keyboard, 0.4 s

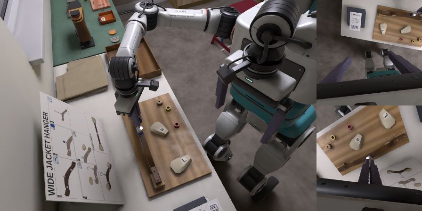R -137 653 465, 0 100 0, -29 0 -96, 4. L 164 460 319, 0 100 0, -61 0 79, 128. Base. Camera 820, -7 77 63, 100 9 0

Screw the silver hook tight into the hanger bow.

R> e46 x4
